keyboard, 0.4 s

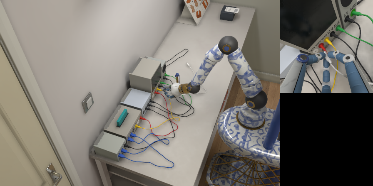R 62 1380 1370, -61 60 52, 69 73 -2, 7, tips 0 -11 144, 11 6 145, -10 6 145. Base. Camera 2287, -6 71 70, 100 8 0

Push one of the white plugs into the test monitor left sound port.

> a35 f33 s14 i4 j2 x7 thumb 0 -1 1 middle 1 2 -1
